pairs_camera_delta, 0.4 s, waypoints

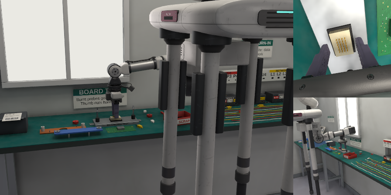R -157 84 1665, 0 97 24, 29 23 -93, 49. Base. Camera 520, 1 -97 -23

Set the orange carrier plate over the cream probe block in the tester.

position x=-23 y=-47 z=-24 grip=+26
